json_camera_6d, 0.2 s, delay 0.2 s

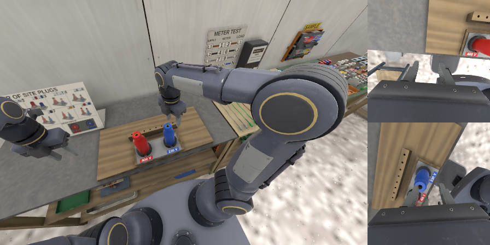R -47 -11 556, 0 62 79, 76 51 -40, 49. L -432 119 453, 0 62 79, 94 -27 21, 48. Base. Camera 678, 0 -62 -78
{"right": {"position": [-0.047, -0.011, 0.556], "rotation": [0.649, -0.596, 0.473, 0.761, 0.511, -0.399], "gripper": 0.049}, "left": {"position": [-0.432, 0.119, 0.453], "rotation": [-0.346, -0.738, 0.580, 0.938, -0.275, 0.210], "gripper": 0.048}, "base": [0.000, 0.000, 0.000]}

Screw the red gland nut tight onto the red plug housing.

{"right": {"position": [0.050, -0.032, 0.570], "rotation": [0.208, -0.767, 0.607, 0.978, 0.162, -0.131], "gripper": 0.049}, "left": {"position": [-0.432, 0.118, 0.453], "rotation": [-0.346, -0.738, 0.580, 0.938, -0.274, 0.211], "gripper": 0.048}, "base": [0.000, 0.000, 0.000]}
